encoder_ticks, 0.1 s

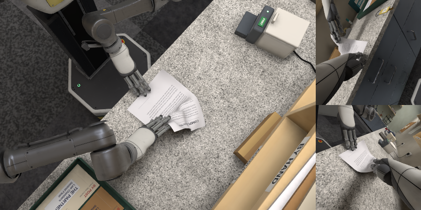R joints 35 60 -50 118 78 -56 -43, 543 -212 85, 19 -5 -98, -5 100 -6, 38, tips 31 105 101, 28 152 109, 5 166 110, -20 156 105. L joints 24 14 -95 120 -13 -110 68, 300 -32 -3, 3 30 -95, -92 39 10, 40, tips 30 -105 101, 29 -155 104, 4 -166 110, -19 -156 105. Torso joints 850. Camera 623 -233 953, -15 17 -97, 75 66 -1
2449,2734,1474,3391,2932,1416,1559,38,31,105,101,28,152,109,5,166,110,-20,156,105,2322,2207,971,3414,1894,799,2822,40,30,-105,101,29,-155,104,4,-166,110,-19,-156,105,850

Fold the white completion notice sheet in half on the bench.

2465,2708,1467,3344,2939,1415,1535,37,31,105,101,29,155,105,5,166,110,-19,156,105,2322,2206,973,3414,1900,798,2820,39,30,-104,102,30,-154,105,4,-164,111,-19,-157,105,850
